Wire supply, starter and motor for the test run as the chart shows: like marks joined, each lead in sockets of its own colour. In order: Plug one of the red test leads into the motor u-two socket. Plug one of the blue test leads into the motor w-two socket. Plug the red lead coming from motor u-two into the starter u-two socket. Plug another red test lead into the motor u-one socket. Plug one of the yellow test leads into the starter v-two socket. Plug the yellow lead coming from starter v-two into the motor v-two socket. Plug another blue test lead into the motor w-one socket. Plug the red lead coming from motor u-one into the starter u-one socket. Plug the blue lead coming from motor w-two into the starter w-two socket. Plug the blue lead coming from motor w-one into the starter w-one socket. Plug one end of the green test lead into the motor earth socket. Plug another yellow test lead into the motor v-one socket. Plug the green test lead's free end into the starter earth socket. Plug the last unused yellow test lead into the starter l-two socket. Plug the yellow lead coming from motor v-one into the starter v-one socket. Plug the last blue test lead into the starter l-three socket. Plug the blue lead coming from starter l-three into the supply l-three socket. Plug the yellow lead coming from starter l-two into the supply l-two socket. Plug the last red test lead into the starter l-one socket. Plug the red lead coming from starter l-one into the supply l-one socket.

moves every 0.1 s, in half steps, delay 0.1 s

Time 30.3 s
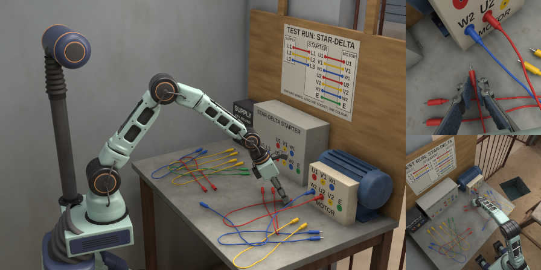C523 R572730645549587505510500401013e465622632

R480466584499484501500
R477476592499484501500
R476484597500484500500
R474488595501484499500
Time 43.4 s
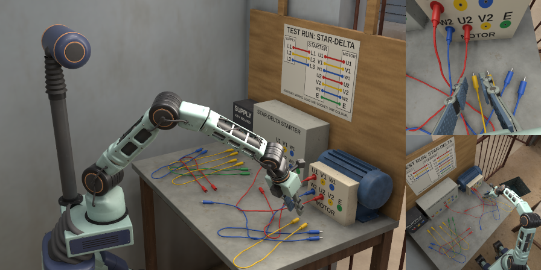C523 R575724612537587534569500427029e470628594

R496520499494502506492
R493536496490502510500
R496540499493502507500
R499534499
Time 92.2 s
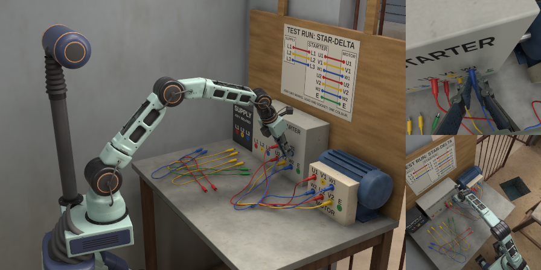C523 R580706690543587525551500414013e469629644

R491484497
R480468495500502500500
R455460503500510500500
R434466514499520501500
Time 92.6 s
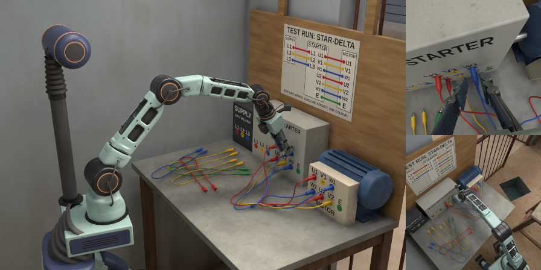C523 R576702689543587524549500413029e466627644

R418484527499526501500
R413506535499528501500
R414526539499528501500
R417540539499528501500e438490540
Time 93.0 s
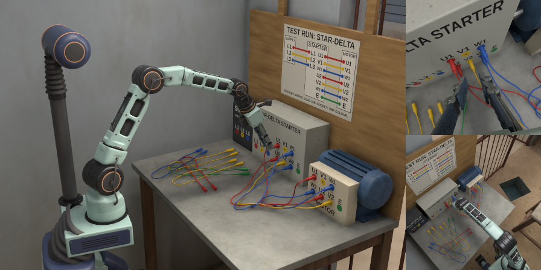C523 R559700696546587516532500405029e451618647

R424554535500526500500e447500546
R430564535500526500500e455506549
R447572526499524499500
R462572519499520499500
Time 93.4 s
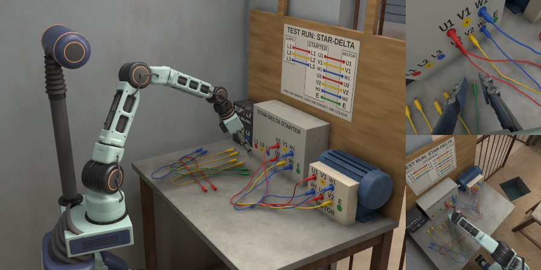C523 R542714704549587505511500401029e438619660

R476562510500516500500
R487544504500512500500
R496524501
hold
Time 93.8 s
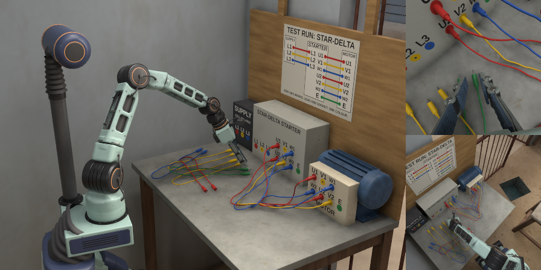C523 R538724706550587501502500400029e436622666

hold
hold
R500518500
R500536500501500499500
R501542501
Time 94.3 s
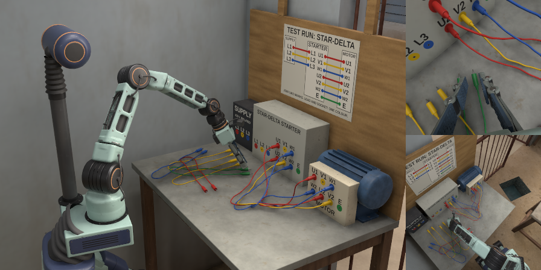C523 R538727706550587501502500400029e437624668

R500534500
R500524500
R500516500
R500510500
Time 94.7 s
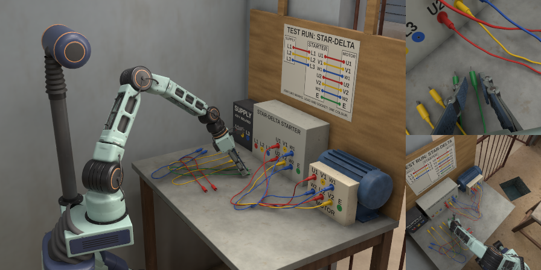C523 R539733706551586501502500400029e438626670

hold
hold
R500502500500500500471
hold
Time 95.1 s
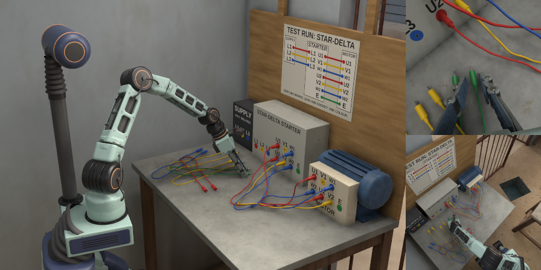C523 R539734706551586501502500400028e438626670

hold
R500502500
hold
hold
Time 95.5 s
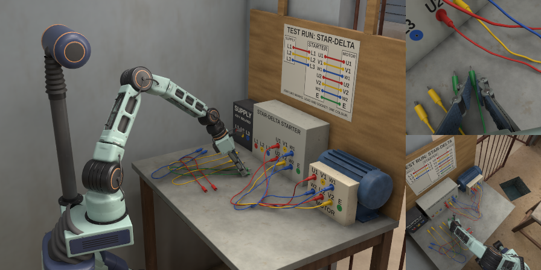C523 R538734706551586502502501400013e438626670

R500490497
R499472496
R500448489
R503428477499498501500
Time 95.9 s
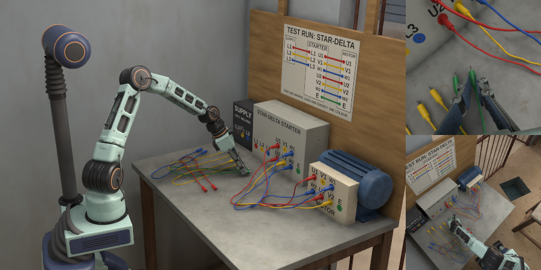C523 R538728705551586502502501400013e437623667

R509420465499494501500
R516418452500492500500
R523424442500492500500
R529432436499492501500
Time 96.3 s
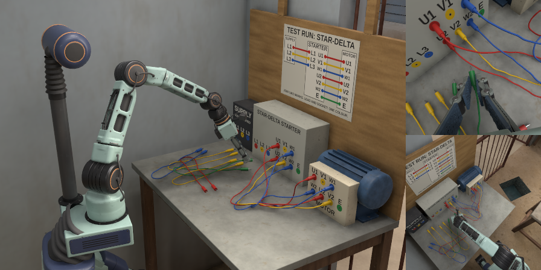C523 R541713696550586504507500400013e436617657

R534440430499492501500
R539446426500490500500
R541454423500490500500
R546460422500492500500
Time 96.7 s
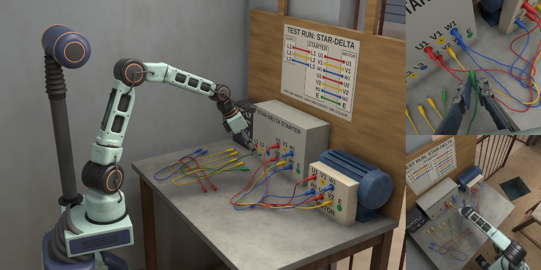C523 R549699679549587507515500401013e438611642

R548468419500492500500
R548476419500490500500
R551480416500490500500
R554486413500492500500
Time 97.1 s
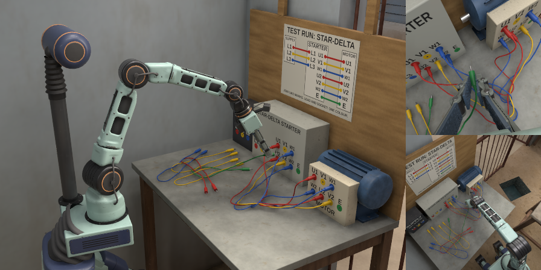C523 R558694663548587510521500402013e441611637

R554494416500492500500
R553502417500490500500
R554506416500490497500
R555512417500490497500
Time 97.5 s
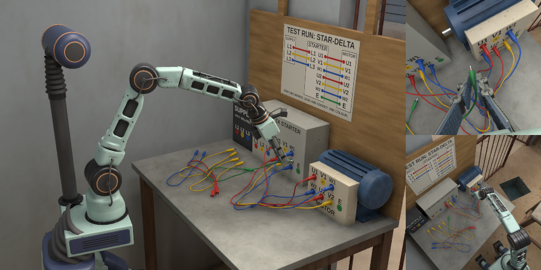C523 R571693642547587514528500404013e453614630

R554518419499490499500
R554526421500490500500e559534474
R554532424501490499500
R553540426500490497500
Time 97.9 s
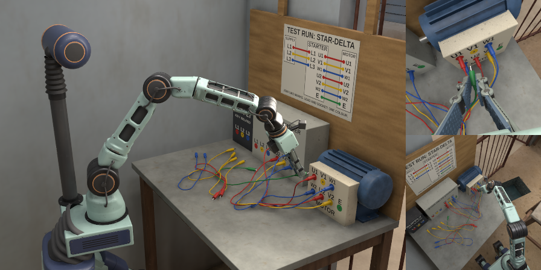C523 R583698625546587518536500407013e466621623

R550548429500490497500
R549556436501490499500
R544562443501488499500
R542566451500490497500
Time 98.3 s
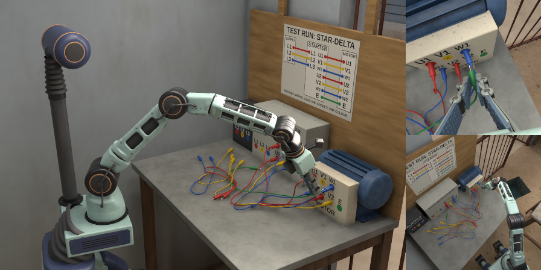C523 R592708613544587522543501410013e476629616

R533562468499492496500
R522554483497494497500
R513530496499496499500
R506510500
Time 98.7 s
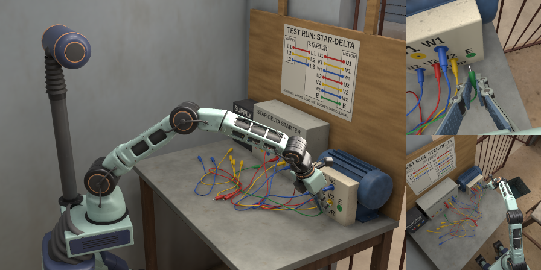C523 R598721606544587524549500413013e485640609

R500502500500500500500
hold
R500500500
hold
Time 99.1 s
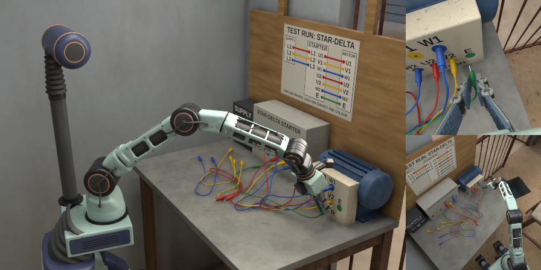C523 R598721606544587524549500413013e485640609

hold
hold
hold
hold
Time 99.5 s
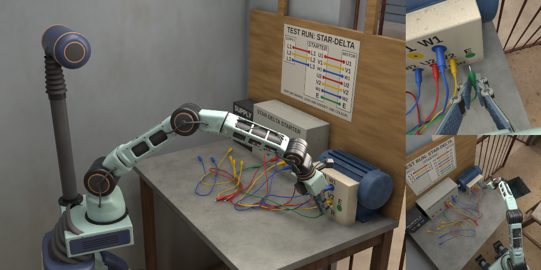C523 R598721606544587524549500413013e485640609

hold
hold
hold
hold
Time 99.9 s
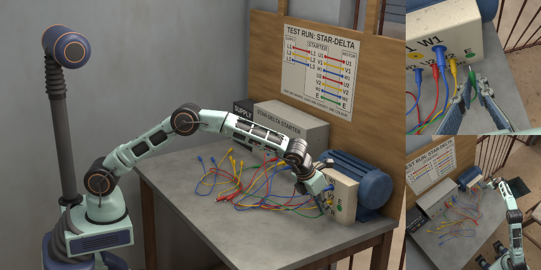C523 R598721606544587524549500413013e485640609

hold
hold
hold
hold
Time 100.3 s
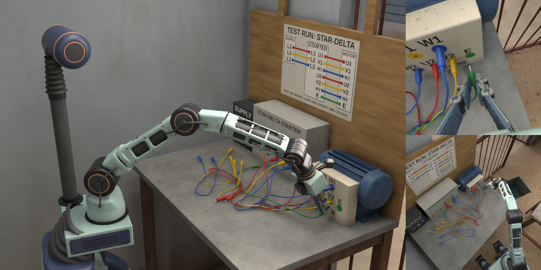C523 R598721606544587524549500413013e485640609

hold
hold
hold
hold
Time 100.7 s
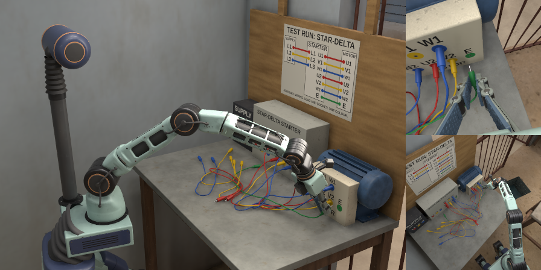C523 R598721606544587524549500413013e485640609

hold
hold
R490504493503500494500
R477510486507500487500
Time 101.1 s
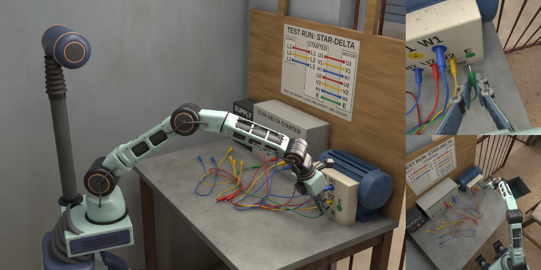C523 R598721606544586525549500413013e485640609

R464520479512500479500
R459530477517498474500
R459538477518498473500e461482417
R466540478517500474500
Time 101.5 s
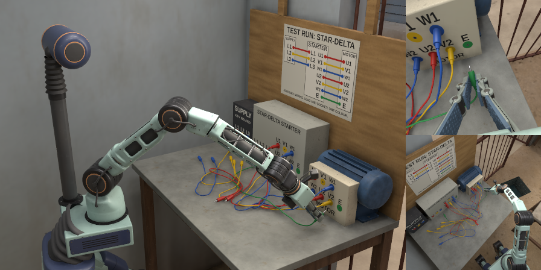C523 R589728601559573534549500413013e475632595

R481532488508500483500
R493522496
R499518501
R501512501500500503500
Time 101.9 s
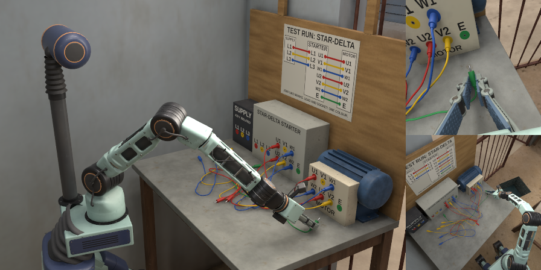C523 R587733600565567536549500413013e473634586

R506494503497500509500
R511474508490500516500
R524458515486500523500
R537450522485500527500
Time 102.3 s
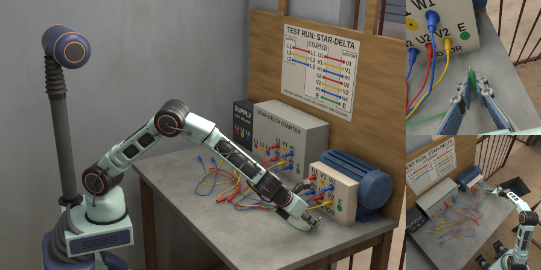C523 R590728601557575533549501413013e476633597

R541458523483500526500
R540470522485500521500
R527484515490500513500
R517492508497500506500
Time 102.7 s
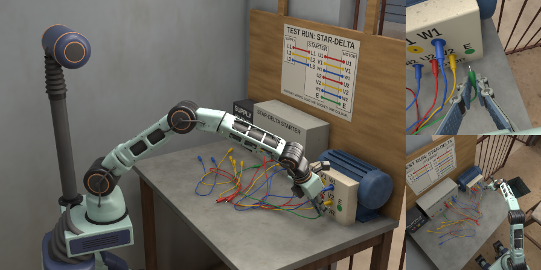C523 R598721606544586525550500413013e484640609

hold
R501500501
hold
hold
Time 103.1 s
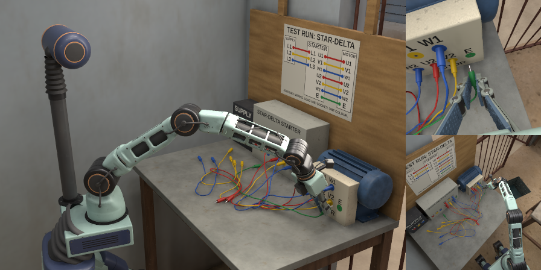C523 R598721606543587525549500413013e485641609

R493486496499502501500
R483468492499504501500
R474444489497514506500
R473430488495526511500
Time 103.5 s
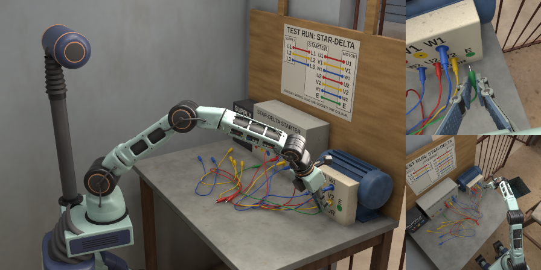C523 R595714605543587522545500411013e481636610

R466426486493538516500
R459434488493548521500
R452462487496558524500
R449498487498562525500
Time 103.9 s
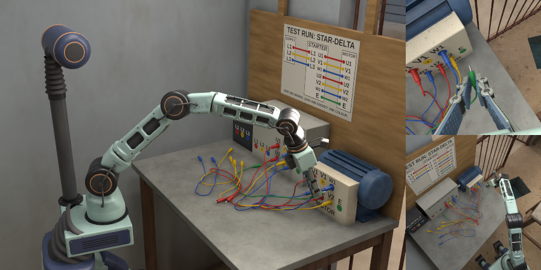C523 R586701602535593505511501401013e477630619

R452540487499560524500
R459570491500554523500
R469590492503548520500
R476594493504542515500
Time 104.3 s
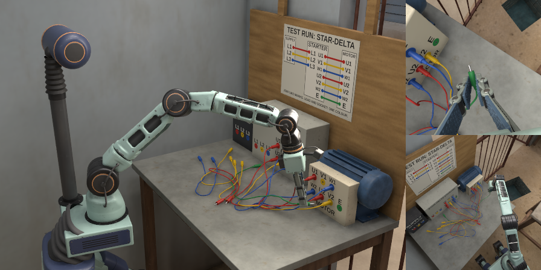C523 R577714599519598494470500405013e480634626

R484590496503532511500e529536517
R489582497503526508500e527536515
R493564499503520506500
R496544499501512504517
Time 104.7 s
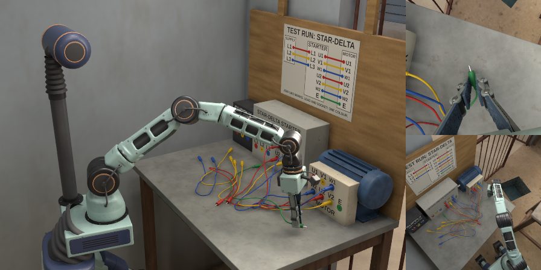C523 R575731599511599494451500413013e485641628

R499522501501506501500
hold
R500498500500500500500
R500496500499500499500
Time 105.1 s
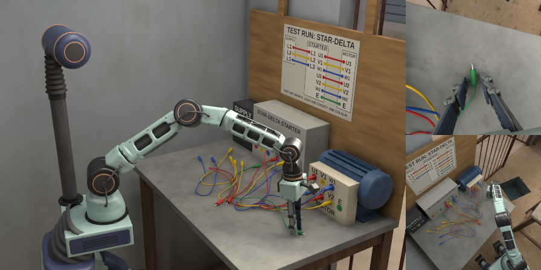C523 R574734599510599494448500414030e486643628

R499484501493500487500
R497468503486500478500
R496460504483500472500
R496466501481500471500
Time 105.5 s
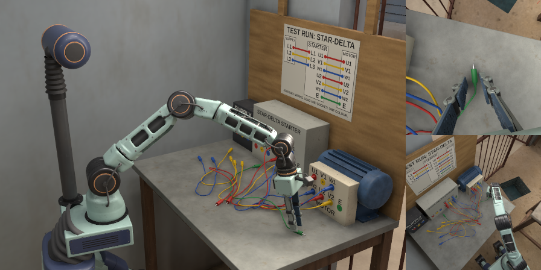C523 R574729599524596486448500414030e478634634

R494472503481500468500
R494480503481500471500
R497488503488500483500
hold
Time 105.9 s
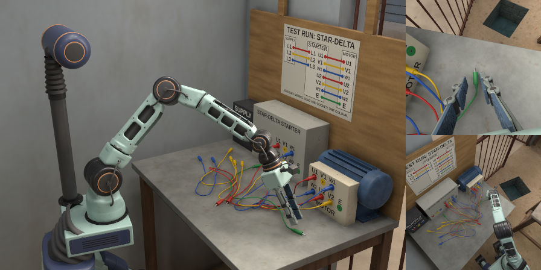C523 R573724600542587475449500414030e468627641

R501500499499500499500
hold
hold
R501508499501510501500
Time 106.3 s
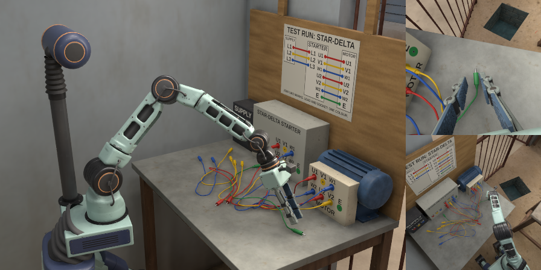C523 R573724600543586474449500414030e467627642

R501516499500518500500
R503524500499522501500
R501526499499522501500
R500530497500514500500
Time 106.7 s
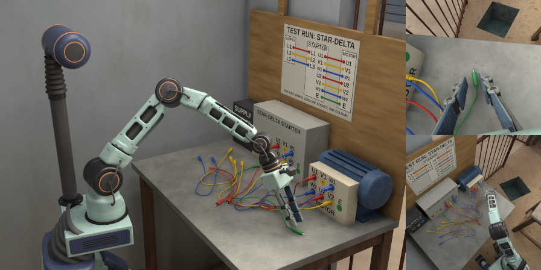C523 R574728600538587468436500423030e471633648

R499530499
R499526499
R501518501500500500471
R500508500
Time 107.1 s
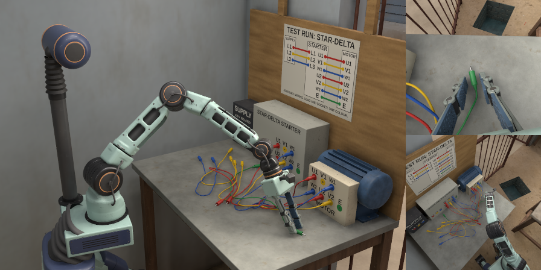C523 R574734600538587467435500424029e473635649

hold
hold
hold
hold
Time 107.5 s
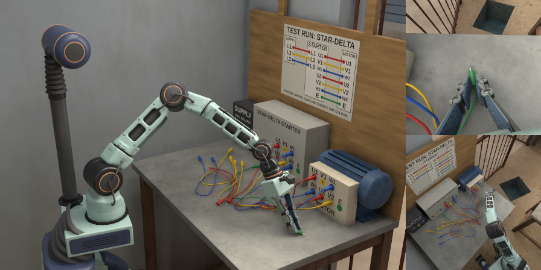C523 R574734600538587467435500424013e473635649

R500498500
R501484501
R504468501500494500500
R514458505503476503500
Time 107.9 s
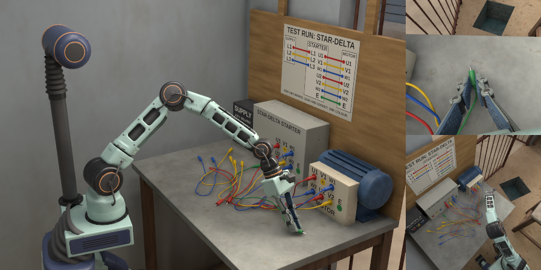C523 R574731600538587468436500423013e472634648

R527458507504456507500
R538466507504444507500
R547474509504438504500
R551480511503436503500
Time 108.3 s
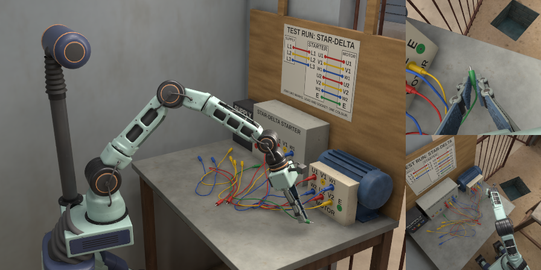C523 R580724601542589483464499407013e472629637

R551482511503436500500
R550488512503436497500
R547490512503436494500
R543496511504438493500
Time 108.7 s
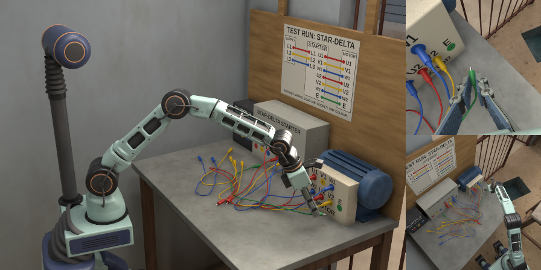C523 R591720604544590505512499401013e477631620

R535500509504446493500e529538447
R526504508504460493500
R519506510503472494500
R509504506501486496500
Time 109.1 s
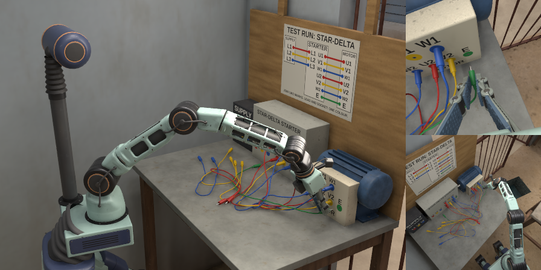C523 R598721606543587523548500412013e484640607

hold
hold
hold
hold
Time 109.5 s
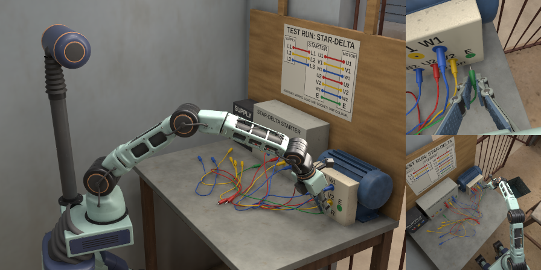C523 R598721606543587525549500413013e484640606

hold
hold
R517502503
R533502507499500501500
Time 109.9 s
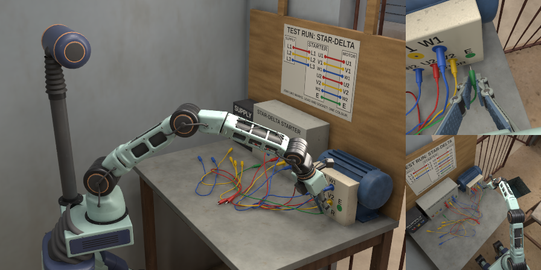C523 R599721606543587524549500413013e484640606

R530502507
R518500507
R514498508
R516500510
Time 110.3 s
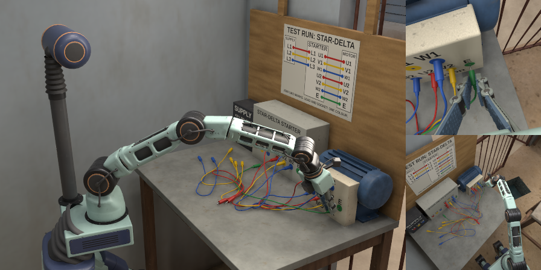C523 R605721608543587524549500413013e490647607

R516500510501500499500
R519498512
R520496514501500496500
R521496515503500494500
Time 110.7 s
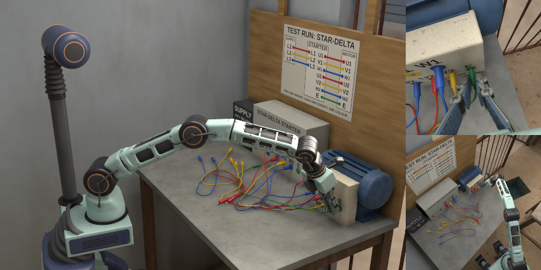C523 R607721609542588524549500413012e491651608

R521496515
R513498510
R504498504501500496500
R497500497499500499500
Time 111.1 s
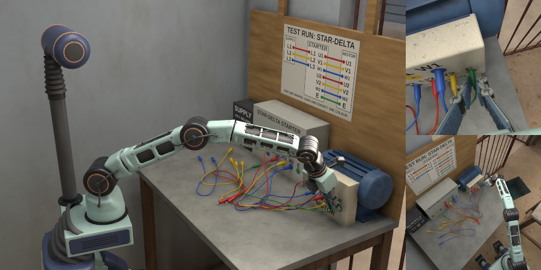C523 R607721609543587524549500413012e492652607

R496500496500500500500
hold
hold
R499500499499500501517
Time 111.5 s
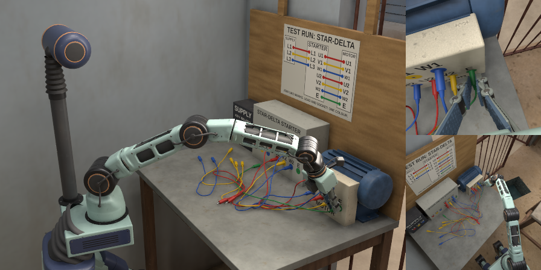C523 R607721609543587524549500413012e491650607

R500496500
R494480500
R486462503500498500500
R473438516500494500500
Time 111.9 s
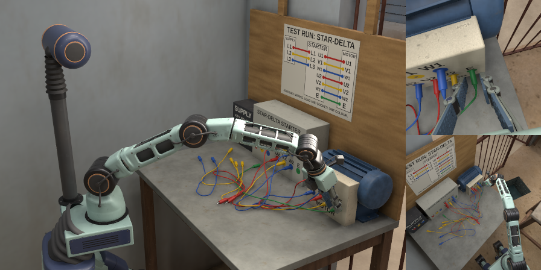C523 R606718609543587524549500413030e491650608

R464428532500488503500
R458426552500482503500
R452432573500478503500
R449444584497478503500
